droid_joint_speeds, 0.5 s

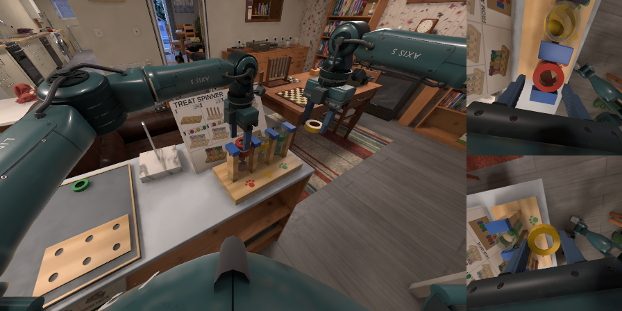R joints 112 41 -103 80 -74 95 -84, 529 -250 1096, 0 0 -100, -85 -53 0, 52. L joints 99 5 -92 66 -81 92 2, 519 -22 1044, 1 -1 -100, -86 -51 0, 66. Torso joints 412. Base. Camera 113 -1 1346, 74 0 -67, 0 -100 0

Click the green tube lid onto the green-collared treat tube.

[-0.10, -0.56, 0.08, -0.40, 0.03, -0.02, 0.17, 0.61, 0.09, 0.73, 0.08, 0.56, 0.03, 0.14, -0.54, 0.36, 0.000, 0.000, 0.000, 0.000]
